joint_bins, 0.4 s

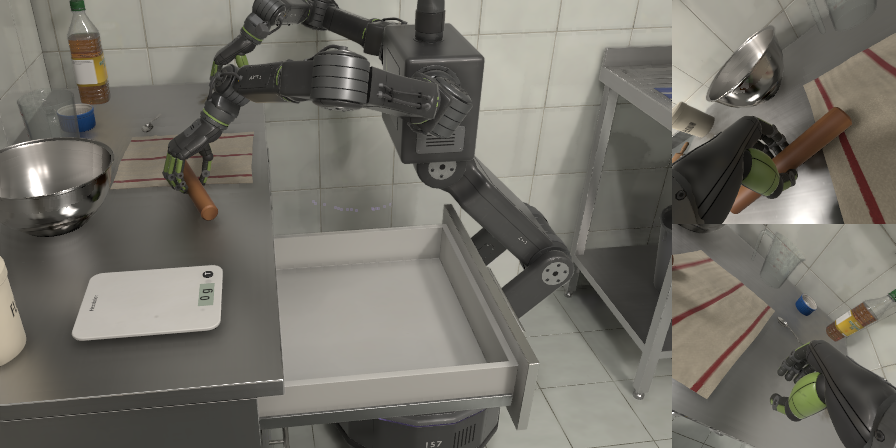R joints 99 56 -79 119 -110 86 -117, 473 -205 999, 0 0 -100, 100 0 0, 27, tips 15 26 124, 21 68 125, 4 69 126, -12 69 122, -28 71 109. L joints -58 141 57 104 73 -65 83, 549 201 948, 0 1 -100, -97 -26 0, 28, tips 16 -27 123, 21 -70 125, 4 -70 125, -13 -68 121, -27 -67 110. Torso joints 334. Base. Camera 379 1450 1572, -9 -86 -51, -99 10 -1

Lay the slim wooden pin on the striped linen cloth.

128 128 128 128 128 128 128 74 128 128 128 128 128 128 128 128 128 128 128 128 128 128 128 103 146 173 120 124 108 115 36 128 128 128 128 128 128 128 128 128 128 128 128 128 128 128 128 128 128 128
